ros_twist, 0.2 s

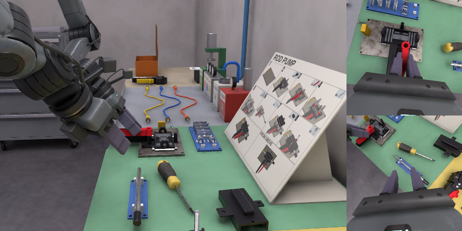R 265 -253 144, 42 49 -77, 76 -65 0, 36. L 296 50 62, 63 -2 -78, -3 -100 0, 16. Base. Camera 328 -848 388, 8 95 -31, 100 -9 0

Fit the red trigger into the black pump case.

right_twist: {linear: {x: 0.000, y: 0.000, z: 0.000}, angular: {x: 0.00, y: 0.00, z: 0.00}}
right_gripper: {position: 0.036}
left_twist: {linear: {x: 0.000, y: 0.002, z: -0.023}, angular: {x: 0.00, y: 0.00, z: -0.07}}
left_gripper: {position: 0.000}
cmd_vel: {linear: {x: 0.000, y: 0.000}, angular: {z: 0.00}}
